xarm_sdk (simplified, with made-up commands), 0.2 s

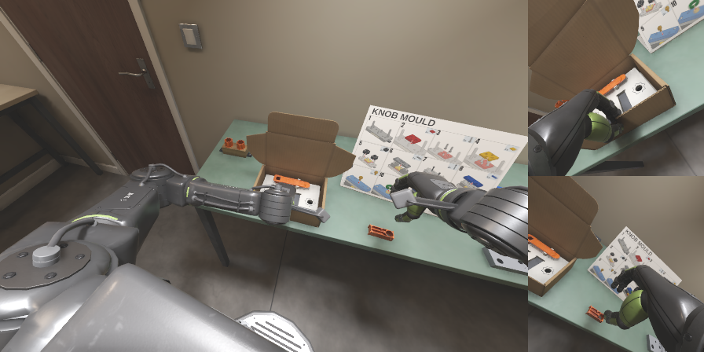R 450 -149 1041, 18 3 -98, 97 14 19, 44, tips 15 17 125, 24 76 126, 7 76 126, -10 41 66, -22 39 59. L 435 108 884, 8 2 -100, -99 -15 -8, 0, tips 15 -39 124, 24 -54 125, 6 -54 125, -9 -40 59, -21 -39 53. Base. Head 24 48. Camera 95 31 1422, 61 27 -75, 41 -91 0
right.set_servo_cartesian([450.0, -148.8, 1041.4, 169.3, -0.2, 98.3])
right.set_gripper_position(390)
right.move_thumb(15.0, 17.3, 124.7)
right.move_index(24.1, 76.2, 125.6)
right.move_middle(6.7, 76.4, 125.6)
right.move_ring(-9.7, 40.5, 65.9)
right.move_little(-21.5, 39.2, 59.3)
left.set_servo_cartesian([435.1, 107.9, 883.6, -175.4, 0.5, -81.2])
left.set_gripper_position(0)
left.move_thumb(14.9, -39.3, 124.3)
left.move_index(23.9, -53.6, 125.3)
left.move_middle(6.5, -54.2, 125.3)
left.move_ring(-9.4, -40.0, 59.1)
left.move_little(-21.4, -39.4, 53.0)
base.move(0.0, 0.0, 0.0)
head.move(23.9, 48.1)

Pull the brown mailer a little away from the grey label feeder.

right.set_servo_cartesian([450.2, -148.7, 1041.3, 169.3, -0.2, 98.3])
right.move_thumb(15.1, 16.8, 124.7)
right.move_index(24.1, 76.3, 125.6)
right.move_ring(-9.7, 40.5, 66.0)
right.move_little(-21.2, 38.8, 59.0)
left.set_servo_cartesian([435.0, 108.1, 883.4, -175.5, 0.6, -81.2])
left.set_gripper_position(51)
left.move_thumb(14.9, -35.2, 124.3)
left.move_index(23.9, -57.7, 125.3)
left.move_middle(6.5, -58.2, 125.2)
left.move_ring(-9.5, -40.1, 59.8)
left.move_little(-20.8, -39.4, 53.5)
